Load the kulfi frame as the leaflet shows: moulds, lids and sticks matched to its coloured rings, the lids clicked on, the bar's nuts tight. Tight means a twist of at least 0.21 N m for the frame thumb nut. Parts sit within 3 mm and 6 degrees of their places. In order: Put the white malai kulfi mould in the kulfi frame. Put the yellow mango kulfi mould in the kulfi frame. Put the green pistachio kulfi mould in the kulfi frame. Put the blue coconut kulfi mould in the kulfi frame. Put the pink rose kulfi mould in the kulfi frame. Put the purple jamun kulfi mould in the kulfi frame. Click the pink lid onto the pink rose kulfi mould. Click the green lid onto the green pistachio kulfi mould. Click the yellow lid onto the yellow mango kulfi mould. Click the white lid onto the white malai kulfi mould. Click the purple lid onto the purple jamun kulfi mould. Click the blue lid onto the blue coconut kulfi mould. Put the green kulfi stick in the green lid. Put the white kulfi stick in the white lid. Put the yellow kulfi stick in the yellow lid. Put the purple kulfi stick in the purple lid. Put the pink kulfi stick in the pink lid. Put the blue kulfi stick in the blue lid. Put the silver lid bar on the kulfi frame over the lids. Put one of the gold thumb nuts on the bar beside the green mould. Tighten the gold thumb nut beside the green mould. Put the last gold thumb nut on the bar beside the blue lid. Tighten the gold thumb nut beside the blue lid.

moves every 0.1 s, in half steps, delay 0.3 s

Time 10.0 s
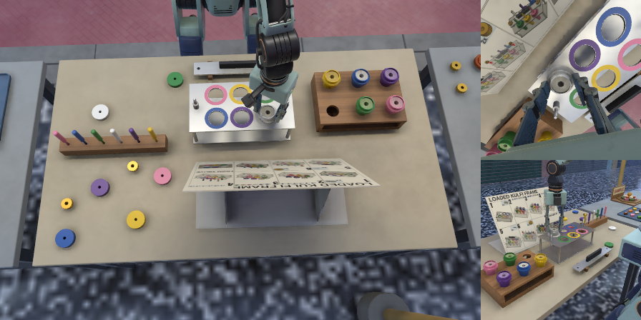C572 R523721356500600500412500548050e506586415

hold
hold
R500504500500500500515
R500504500500500500513
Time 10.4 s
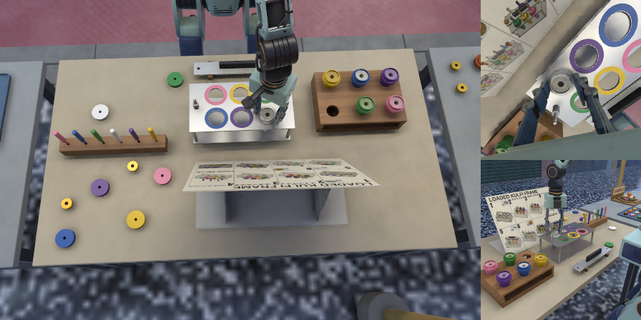C572 R523724356500600500413501548050e506587413

hold
hold
R500498500
hold
hold
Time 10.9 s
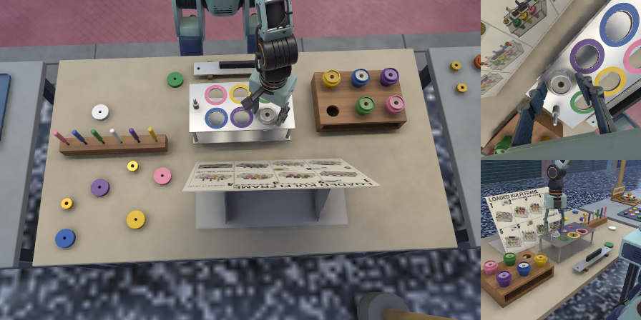C572 R523724356501600500413501548065e506588412

hold
R500488500
R500472502
R504450504
